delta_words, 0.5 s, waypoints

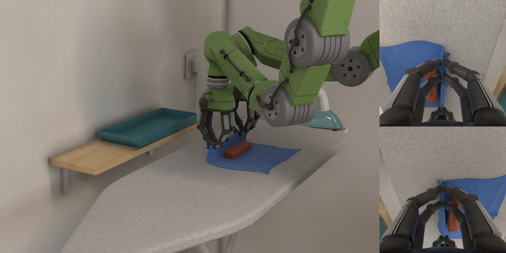R 159 505 1771, -1 100 1, 86 1 -51, 0, tips 18 -7 148, 18 7 147, -18 6 148, -18 -8 148. L 78 502 1633, -1 100 0, -86 -1 51, 0, tips 18 8 147, 18 -8 147, -18 -7 149, -18 9 149. Base. Camera 510, 0 27 96, 100 -1 0

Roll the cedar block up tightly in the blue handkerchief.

R right 32 down 6 near 19 tipaway 0t500531480i500459470m500459469r500541470 L right 35 down 10 near 21 tipaway 0 close 1t500471482i500539472m500542467r500458468 B500500500
